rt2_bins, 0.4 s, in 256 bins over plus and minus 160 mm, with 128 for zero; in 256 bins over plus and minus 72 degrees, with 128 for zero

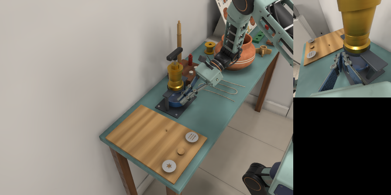R 505 -55 53, 31 81 -49, 94 -32 6, 4. Base. Camera 123 541 724, 52 -52 -67, -77 -63 -11

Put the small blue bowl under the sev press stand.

0 128 128 127 128 128 128 224 128 128 128
